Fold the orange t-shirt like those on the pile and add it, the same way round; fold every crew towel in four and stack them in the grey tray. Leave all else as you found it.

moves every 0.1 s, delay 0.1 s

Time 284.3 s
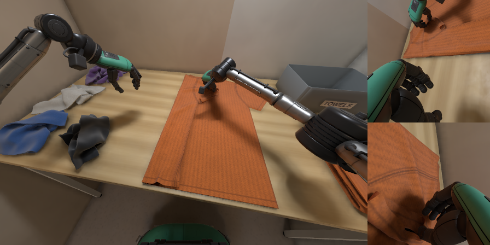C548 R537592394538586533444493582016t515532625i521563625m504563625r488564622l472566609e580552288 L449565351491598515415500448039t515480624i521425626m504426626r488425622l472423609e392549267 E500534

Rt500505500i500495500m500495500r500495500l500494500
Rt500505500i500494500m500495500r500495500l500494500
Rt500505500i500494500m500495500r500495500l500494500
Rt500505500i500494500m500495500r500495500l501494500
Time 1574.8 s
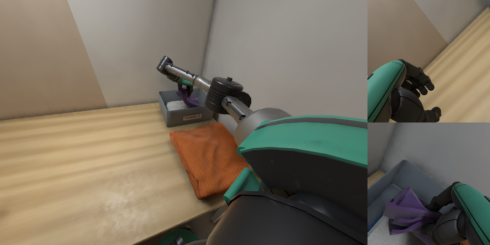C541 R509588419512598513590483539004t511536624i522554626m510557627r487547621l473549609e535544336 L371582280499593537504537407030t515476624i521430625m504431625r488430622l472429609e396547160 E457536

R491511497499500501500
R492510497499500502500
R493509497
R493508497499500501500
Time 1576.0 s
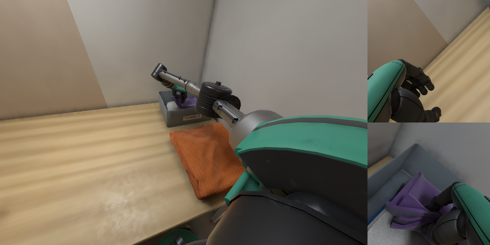C540 R502597416510599509591487540004t511536624i522554626m510557627r487547621l473549609e527547335 L371582280499593537504537407030t515476624i521430625m504431625r488430622l472429609e395547160 E457536

R499501499
hold
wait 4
R499501499t509540478i497479489m495485492r501498499l499502501
R498503499t506520491i499494496m495496496r500509501l498509501
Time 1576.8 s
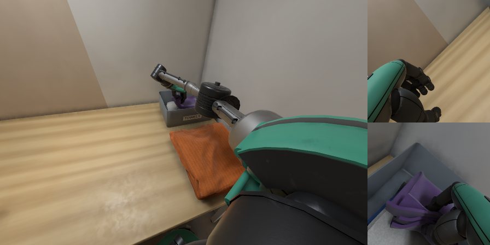C541 R501598416510599509591487540004t511536624i522554626m510557627r487547621l473549609e527548334 L371582280499593537504537407030t515476624i521430625m504431625r488430622l472429609e396547160 E457536

R497504498t504495499i500513500m495510498r499517501l499519501
R497503498t504485500i499516499m497513498r500520501l500521500
R497501498t504483501i498516499m497514499r501515499l501514499
R497499499t502485501r501511499l501508499
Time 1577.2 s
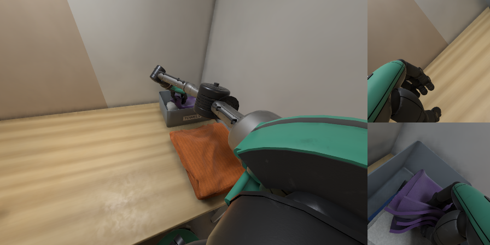C540 R500599415510599509591487540018t514531623i522564626m505565625r487563622l471566610e526548334 L371582280499593537504537407030t515476624i521430625m504431625r488430622l472429609e396547160 E457536

R497497499t500495500i500503500m499503500r500505500l501504499
R497496499t500501500
R497495498m501498500
R497494498i500499500
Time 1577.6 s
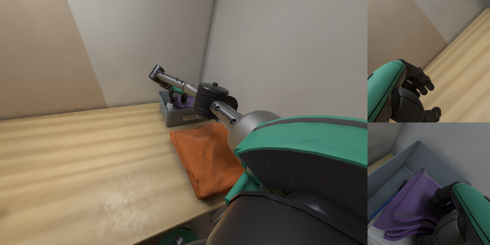C540 R499599415510599509591487540039t515519624i521573625m503573625r488573622l473574609e525548334 L371582280499593537504537407030t515476624i521430625m504431625r488430622l472429609e396547160 E457536

R496492498
R494490497
R493487497
R492484497
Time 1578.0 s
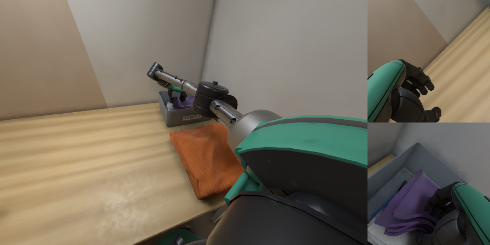C541 R498596414510599509591488540036t515521624i521572625m504572625r487573622l473574609e525547334 L371582280499593537504537407030t515476624i521430625m504431625r488430622l472429609e395547160 E457536

R493481497
R495480497
R497477499
R499473500
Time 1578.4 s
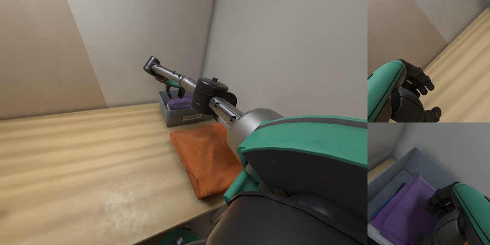C540 R494588413510599509591488540036t515521624i521572625m504572625r487573622l473574609e523544334 L371582280499593537504537407030t515476624i521430625m504431625r488430622l472429609e396547160 E457536

R502471500499500500500
R504470501
R506472502e502484501
R507475502
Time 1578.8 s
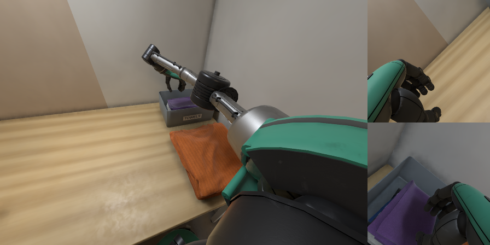C540 R495577413510599508591488540036t515521624i521572625m504572625r487573622l473574609e523539334 L371582280499593537504537407030t515476624i521430625m504431625r488430622l472429609e396547160 E457536

R508480502
R507484502
R504490501
hold
